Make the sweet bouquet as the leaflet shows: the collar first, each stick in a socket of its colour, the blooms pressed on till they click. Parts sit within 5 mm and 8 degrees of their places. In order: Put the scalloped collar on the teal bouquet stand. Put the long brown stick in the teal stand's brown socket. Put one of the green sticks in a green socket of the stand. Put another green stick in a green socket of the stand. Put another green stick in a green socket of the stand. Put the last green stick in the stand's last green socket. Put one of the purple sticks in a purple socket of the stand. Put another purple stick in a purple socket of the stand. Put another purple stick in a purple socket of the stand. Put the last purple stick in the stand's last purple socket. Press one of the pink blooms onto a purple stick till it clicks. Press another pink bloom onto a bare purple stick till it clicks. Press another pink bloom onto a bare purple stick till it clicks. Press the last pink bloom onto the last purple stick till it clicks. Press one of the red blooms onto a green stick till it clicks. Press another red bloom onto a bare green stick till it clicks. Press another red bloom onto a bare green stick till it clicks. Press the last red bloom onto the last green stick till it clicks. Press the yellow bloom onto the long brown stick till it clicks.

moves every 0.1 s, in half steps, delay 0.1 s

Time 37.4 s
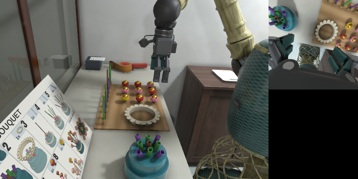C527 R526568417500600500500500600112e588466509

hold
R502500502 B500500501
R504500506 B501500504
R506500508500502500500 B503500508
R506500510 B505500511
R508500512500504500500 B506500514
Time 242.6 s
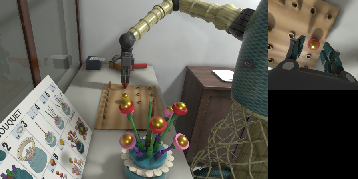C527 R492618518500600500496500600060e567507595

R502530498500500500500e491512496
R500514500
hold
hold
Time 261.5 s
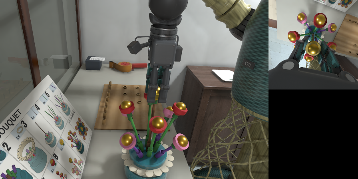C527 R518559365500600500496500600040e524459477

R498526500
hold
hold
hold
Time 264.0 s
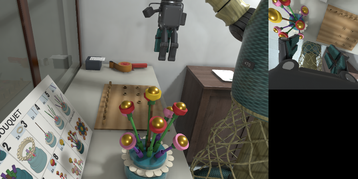C527 R527543404499600499496501600090e535450520

R506500513e504502511
hold
hold
hold
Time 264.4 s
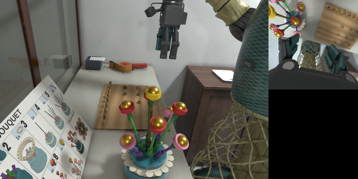C527 R528543410500600500496500600090e537450524

hold
hold
hold
hold
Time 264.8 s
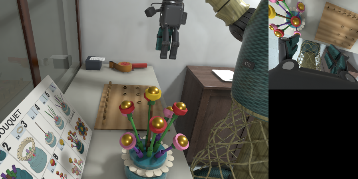C527 R528543409500600500496500600090e537450524

hold
hold
hold
hold
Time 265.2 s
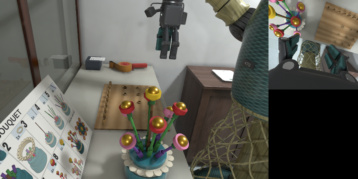C527 R528543409500600500496500600090e537450524

hold
hold
hold
hold
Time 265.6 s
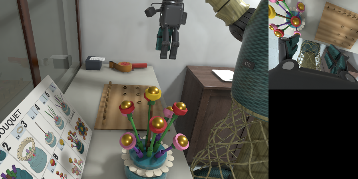C527 R528543409500600500496500600090e537450524

done
